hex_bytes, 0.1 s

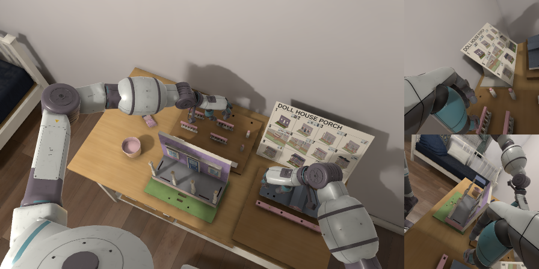R 266 1177 368, 0 100 0, -90 0 43, 11, tips 22 36 153, 23 80 155, 9 55 93. L 75 1256 723, 17 99 4, -94 17 -28, 26, tips 21 -35 153, 34 -81 155, 9 -81 154. Base. Camera 1441, 0 89 45, 100 0 0

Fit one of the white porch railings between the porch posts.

800800800800800800E838008008008008008008008008007E87C187D7C07F7726C7D800800800800800800800800800800800800
